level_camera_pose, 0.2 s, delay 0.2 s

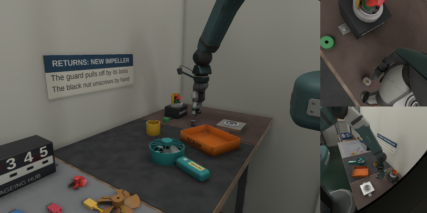R 144 261 859, -21 80 -57, 28 60 75, 12, tips 15 25 124, 18 61 108, 6 43 74. Camera 1111, 0 25 97, 100 -1 0
R536565465479580443528560575012t500500500i500500500m500500500

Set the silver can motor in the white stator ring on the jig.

R536572465479580443527560575012t501501500m500500501
